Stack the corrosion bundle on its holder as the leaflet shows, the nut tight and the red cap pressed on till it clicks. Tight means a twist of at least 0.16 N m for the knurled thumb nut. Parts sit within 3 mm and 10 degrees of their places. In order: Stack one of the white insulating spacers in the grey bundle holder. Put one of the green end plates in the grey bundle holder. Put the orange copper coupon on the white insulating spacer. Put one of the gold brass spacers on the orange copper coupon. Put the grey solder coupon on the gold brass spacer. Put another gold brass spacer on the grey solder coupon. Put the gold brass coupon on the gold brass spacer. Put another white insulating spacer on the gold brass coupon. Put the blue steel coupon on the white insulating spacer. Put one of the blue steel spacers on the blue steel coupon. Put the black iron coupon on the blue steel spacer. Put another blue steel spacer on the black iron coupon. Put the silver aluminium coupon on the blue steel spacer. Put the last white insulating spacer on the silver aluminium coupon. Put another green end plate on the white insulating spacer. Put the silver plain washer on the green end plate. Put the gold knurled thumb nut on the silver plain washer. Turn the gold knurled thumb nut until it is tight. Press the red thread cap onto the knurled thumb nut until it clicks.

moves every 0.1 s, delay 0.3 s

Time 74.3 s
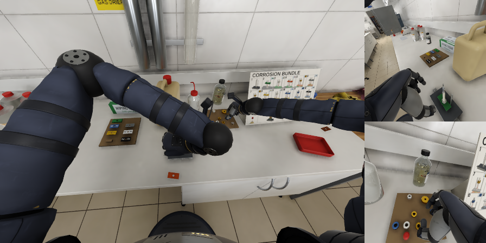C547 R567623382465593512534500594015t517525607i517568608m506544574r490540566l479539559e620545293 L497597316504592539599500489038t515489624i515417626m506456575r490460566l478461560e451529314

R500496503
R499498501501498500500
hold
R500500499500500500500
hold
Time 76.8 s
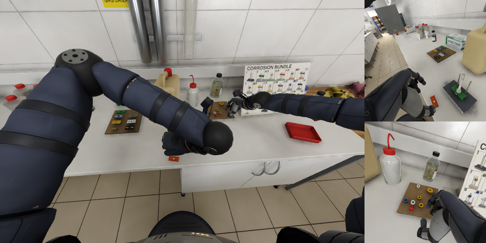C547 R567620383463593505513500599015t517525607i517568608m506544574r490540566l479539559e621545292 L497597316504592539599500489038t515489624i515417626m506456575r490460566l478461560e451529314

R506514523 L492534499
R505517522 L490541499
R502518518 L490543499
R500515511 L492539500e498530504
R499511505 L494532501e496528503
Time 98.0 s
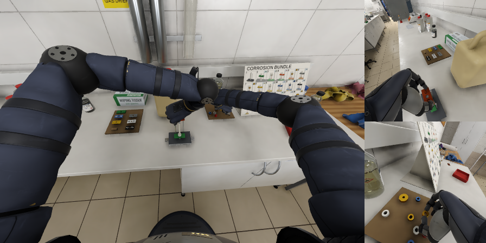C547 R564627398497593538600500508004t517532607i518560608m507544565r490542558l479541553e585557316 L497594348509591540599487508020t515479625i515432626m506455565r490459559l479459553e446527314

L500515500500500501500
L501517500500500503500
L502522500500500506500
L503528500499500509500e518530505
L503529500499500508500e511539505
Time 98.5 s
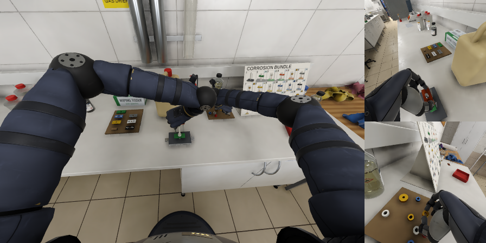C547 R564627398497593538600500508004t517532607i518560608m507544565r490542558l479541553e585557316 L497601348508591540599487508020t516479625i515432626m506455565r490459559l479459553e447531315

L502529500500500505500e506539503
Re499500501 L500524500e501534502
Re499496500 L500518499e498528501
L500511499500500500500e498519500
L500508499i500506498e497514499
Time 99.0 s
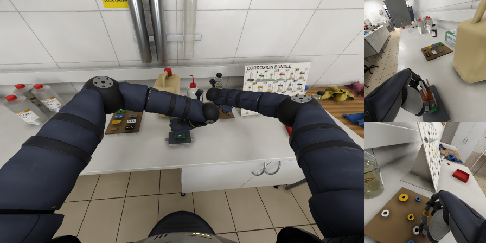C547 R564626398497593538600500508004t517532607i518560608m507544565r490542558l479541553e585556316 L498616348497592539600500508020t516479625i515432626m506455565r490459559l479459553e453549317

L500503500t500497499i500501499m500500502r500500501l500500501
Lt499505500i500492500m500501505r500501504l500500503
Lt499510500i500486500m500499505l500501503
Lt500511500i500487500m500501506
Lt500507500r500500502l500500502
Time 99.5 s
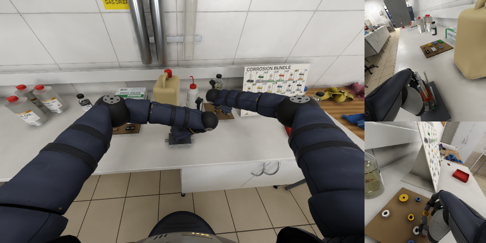C547 R564629398496593538600500508004t517532607i518560608m507544565r490542558l479541553e584558316 L498623348497592539600500508020t516479625i515432625m506455566r490459559l479459554e452558317

Lm500501503r500500502l500500502
Li500499500r500500502
Lr500500502l500500501
Ll501500501
hold
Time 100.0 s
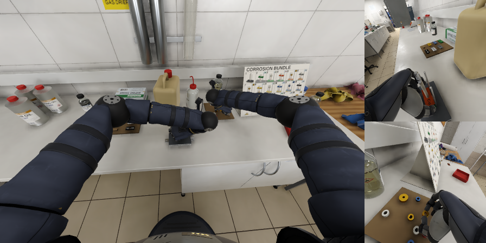C547 R564629398497593538600500508004t517532607i518560608m507544565r490542558l479541553e584558316 L498623348497592539600500508038t515490625i515417625m506457574r490460565l478460558e452558317

hold
L500499493l500501501e499505500
R499499499 L500498485
R495496496 L497497475e496494501
R490491492 L491496469e494482501
R482485484 L481496470e488475502
R474480479e502495500 L472498476500500500500e483472501
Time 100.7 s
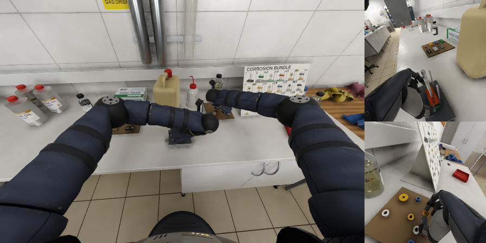C547 R563628397497593538600500508004t517532607i518560608m507544565r490542558l479541553e584558316 L498622344497592539600500508038t515490625i515417625m506457574r490460566l479461560e451559317

R469478474e498489501 L464500489e477477499
R467474473 L461499504e468482498
R466474472 L458501516e464488496
R465474472499501500500 L457500524
R464475471 L458500529
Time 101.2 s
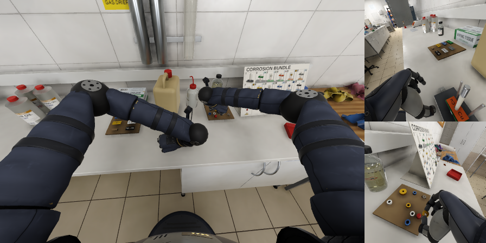C547 R551619387497592538600500508004t517532607i518560608m507544565r490542558l479541553e585553316 L484621333497592540600500507038t515490625i515417625m506457574r490460566l479461560e443547317

R464475471e479475504 L459500531
R463478470e475464502 L460500532501500500500
R463479469e469463501 L461499534
R463482469e470473500 L462500534e476503492
R462484469e470483500 L463500535e479506492
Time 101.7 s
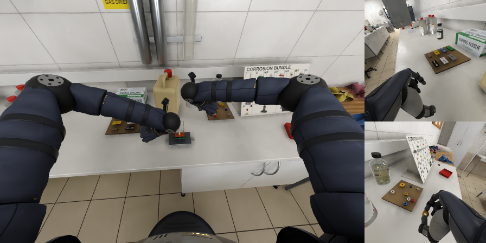C547 R532605371497593538600500508004t517532607i518560608m507544565r490542558l479541553e578544318 L462622347497592539600500508038t515490625i515417625m506457574r490460566l479461560e424542314

R461489468e466483498 L463502535
R462492469e464484497 L464501536
R466497472e467489497 L464502535
R472501476 L465504534501499501500
R481503483 L470507530
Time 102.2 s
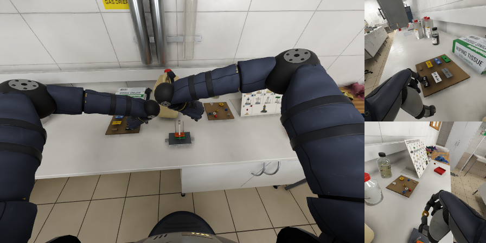C547 R512597354497593538600500508004t517532607i518560608m507544565r490542558l479541553e562530318 L441622366497592540600500508038t515490625i515417625m506457574r490460566l479461560e412542309

R488503490e489508501 L477509525501500500500
R495502495e496509502 L486509518
L493508511
hold
R500500500 L500501501
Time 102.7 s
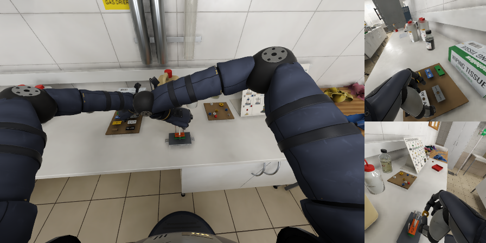C547 R500598344497593537600500508004t517532607i518560608m507544565r490542558l479541553e549528317 L425626383497591540600500508038t515490625i515417625m506457574r490460566l479461560e409546308

hold
hold
hold
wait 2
R499500505 L500503504
R498500509e499508502 L500506508
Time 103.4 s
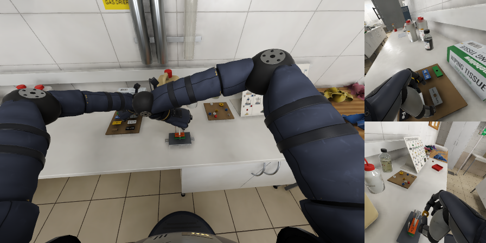C547 R500598344497593537600500508004t517532607i518560608m507544565r490542558l479541553e549530317 L424627385497591541600500508038t515490625i515417625m506457574r490460566l479461560e410548309

R498501510500500499500e500512503 L500508510
R499502509e500509502 L500509509
R499502505e500505501 L501509506
R499502502 L500508502
R500503500 L499505501
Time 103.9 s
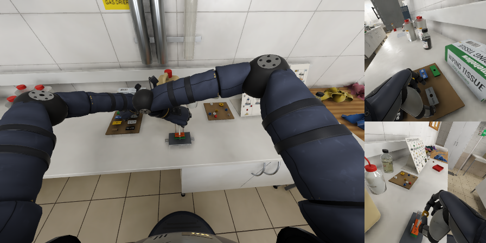C547 R499599348498593537600499508004t517532607i518560608m507544565r490542558l479541553e549533318 L424631388497591541600500508038t515490625i515417625m506457574r490460566l479461560e414551310

R500504500 L500504500t500497500i500504500
R500505500 Li500505500
R500506500e502510502 Lt500497500i500505500
R500508499 Lt500497500i500505500
R501511500 Lt500497500i500505500
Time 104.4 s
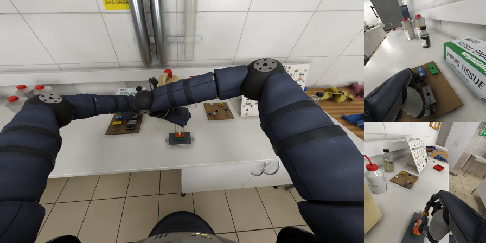C547 R499600349498593537600499508004t517532607i518560608m507544565r490542558l479541553e549534318 L424634389497591541600500508036t515489625i515419625m506457574r490460566l479461560e415553311

R500517500e500514502 Lt500496500i500505500
R500522500e500521503 Lt500497500i500503500l500500499
R500528500e500530503 Lt500494499i500505499m500500497r500500497l500500498
R501532500e501532502 Ll501500497
R501533500e501528500 Lt501492499i501507499m500500497r500500497
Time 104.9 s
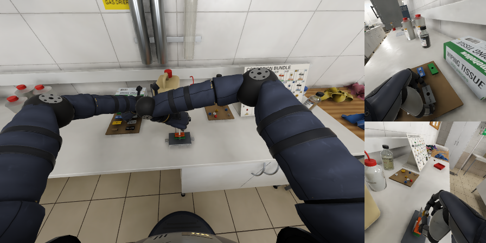C547 R499607349498593537600499508004t517532607i518560608m507544565r490542558l479541553e549540319 L424634389497591541600500508031t515487625i515424626m506457574r490460566l479461560e415553311

R500529500e502530499 Lm500500497r500500497l501499497
R500523499e500523499 Lm500500497
R500518499e502520498 L500500500t500493499m500500497r500500497l500500498
R500511500 Lm500500497r499499498l500499498
R500507500t499501499i501496499
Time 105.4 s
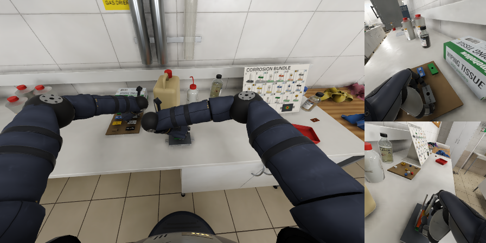C547 R499623349498593537600499507004t517532607i518560608m507544565r490542558l479541553e549556320 L424634389497591541600500508030t515485624i515425625m506457570r491460561l479461556e415553311

R500504500i500499500
Rt500499500i500501500 Lm500499499r500499499
Rt501497500i500502499
Rt501496500i500503499
Rt500495500i499504500
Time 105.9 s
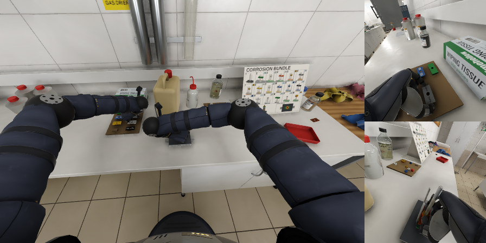C547 R499628349498593537600499508005t517532607i518560608m507544565r490542558l479541553e549563319 L424634389497591541600500508030t515485624i515425625m506456566r490459559l479459553e415554311

Ri499507500m500500504r500500502l500499502
Rt499497500i499505500m500500506l500500503
Rt500499500m500500506r500497504l500499503
Rm500500505r500498504l500500503
hold
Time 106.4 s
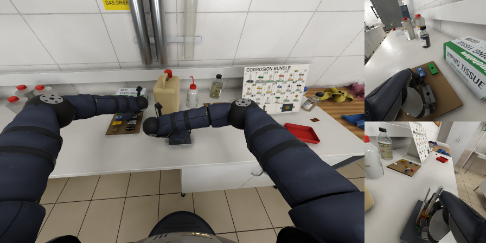C547 R499628349498593537600499508014t517526607i517567608m507544567r490542559l479540554e549563319 L424634389497591541600500508030t515485624i515425625m506456566r490458558l479459553e415554311

Rr500500502l500500502
Rr500500502
hold
Rr500501501l501500501
R500499498 L500499500
R501498492l500499501 L500495500
R502497486e501490502 L501490499
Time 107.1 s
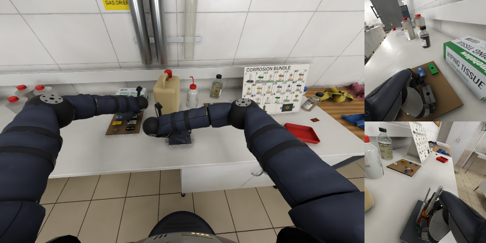C547 R499628349498593537600499508015t517525607i517568608m507544574r490540565l478540559e549563319 L424634389497591541600500508030t515485624i515425625m506456566r490458558l479459553e415554311

R508497481e506482503 L506483494
R517496481e512479503 L513476487
R530497490500500500500l501500500e521474503 L522472478
R541499501e531477501 L531474471e498485499
R547499512 L535475468e500482498
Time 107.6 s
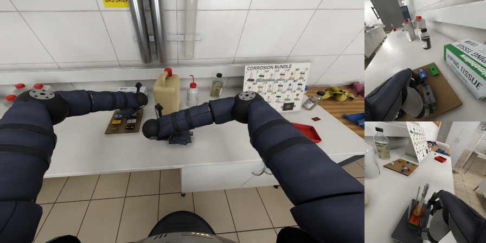C547 R502625343497593538600500508015t517525607i517568608m507544574r490540566l478539560e550557320 L426626388497591541600500508030t515485624i515425625m506456566r490458558l479459553e414549310

R548501519 L536479465e504481499
R545500528 L536479465
R542500532 L537482465
R538500537 L537482465
R534500540e525501494 L538483465
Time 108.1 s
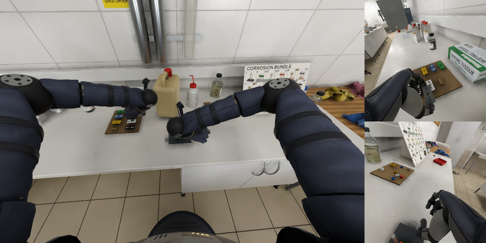C547 R524625347497593537600500508016t517525607i517568608m507544574r490540566l479539560e567547320 L442613371497591541600500508030t515485624i515425625m506456566r490458558l479459553e412539309

R532500542e519505495 L540483466e523486505
R530500543 L541483468e527484505
R528500545 L543484470
R526501546 L544485472
R525503546 L547485477
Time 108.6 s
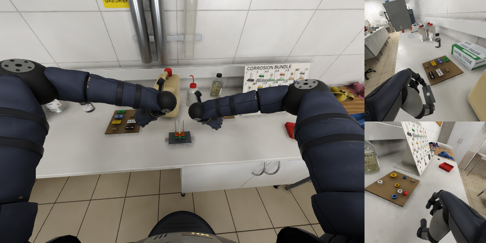C547 R544625369497593537600500508016t517525607i517568608m507544574r490540566l479539560e582546317 L463603353497591541600500508030t515485624i515425625m506456566r490458558l479459553e420532311

R524504545 L548486484t501493500i500508499
R520507539 L545490492
R516509532 L539493498
R509510522 L528496503
R503509513 L517498504e515506501
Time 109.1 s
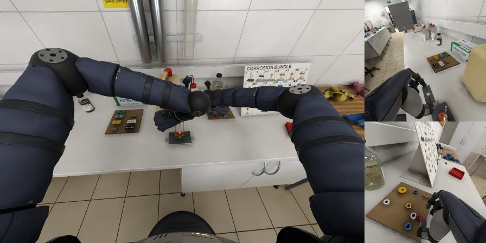C547 R558627393497593537600500508016t517525607i517568608m507544574r490540566l479539560e581550317 L487595341496591541600500508030t515486624i515425625m506456566r490458558l479459553e440528314

R499506505 L507499502e505507502
L502500501
R499500500
hold
hold
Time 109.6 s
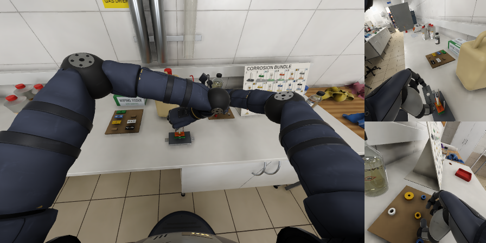C547 R561631402497593537600500508016t517525607i517568608m507544574r490540566l479539560e576556319 L498594342496591540600500508030t515486625i514425625m506456566r490458558l479459553e452531314

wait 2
L499499505500501497500e495495499
L498498510500501494500e490492498
L498498511501501492500e488492498
L498500509501501493500e489495499
L498502506500500494500e491496499
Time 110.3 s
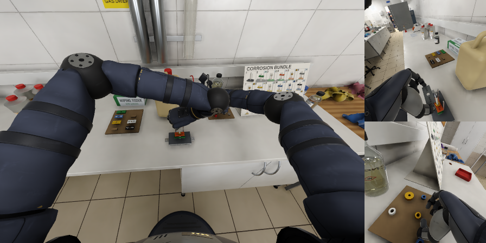C547 R561631402497593537600500508016t517525607i517568608m507544574r490540566l479539560e576556319 L498594343498591541600498508030t515486625i514425625m506456566r490458558l479459553e451530314

L499502503500500495500e493499500
L500501501
hold
hold
hold
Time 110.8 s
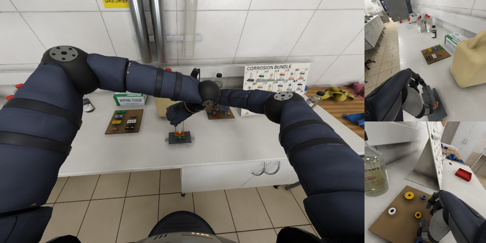C547 R561631402497593537600500508016t517525607i517568608m507544574r490540566l479539560e576556319 L498594347510590541599486507030t515486625i514425625m506456566r490458558l479459553e445528314

hold
R500502504 L500500500t499493499
R499506508 L501501501
R499509509 L500503501
R499509508 L500504500
R499509505 L500505499
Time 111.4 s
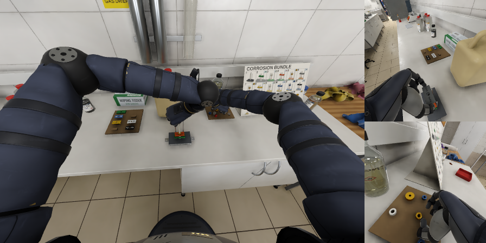C547 R561632403497593537600500508016t517525607i517568608m507544574r490540566l479539560e575557319 L498595347510590541599486506030t515486625i514425625m506456566r490458558l479459553e445528314

R500507503 L500505499
R500506501 L500507499
R499504501t500504500i500496500 L500510499
R500502500t500505500i500495500 L499512499
L499513500
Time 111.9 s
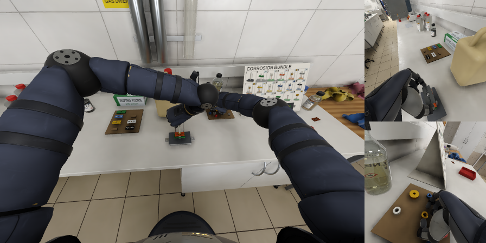C547 R561637407497593537600500508016t517525607i517568608m507544574r490540566l479539560e569562319 L498597347510590541599486507030t514486624i514425625m506456566r490458558l479459553e446529314

Ri500495500 L500514499500500501500
Rt500502500i500495500 L501515499500500503500
Rt500502500i500495500 L501519500500500505500
R500500500t500501500i500499500 L501523500500500507500e515520503
Rt500501499i500498499l500500499 L502525500499500508500e513528503
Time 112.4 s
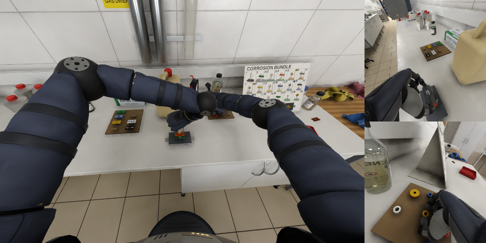C547 R561637407497593537600500508007t517530607i518562608m507544574r490540566l479539560e569563319 L498604347509591541599487506031t514486624i515425625m506456566r490458558l479459553e447533315

Rt501502498i501497498m500500497r500500497l500500497 L502524500499500507500e511532503
Rt501503498i501495498 L501520500500500504500e504528502
Rt500503499m500500497r500500497l501500497 L500515499e499524502
Rm500500497r500500497l501501498 L500510499e499518501
Rm500500497l501501498 L500506500t501494500i501505500e498512500
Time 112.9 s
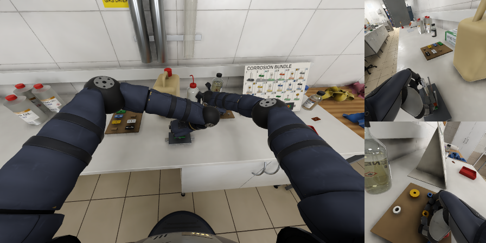C547 R561637407497593537600500508005t518531606i518560608m507544572r490540564l479539558e569563319 L498616347498592540600500507031t514486624i515425625m506456566r490458558l479459553e453544316

Rm500500497r500501497l500501498 L500503500t500498500i500502500
Lt500501500i500499500
Rm500501498l500501498 Lt500502500i500498500
Lt500503500i500497500
Lt500504500i500496500
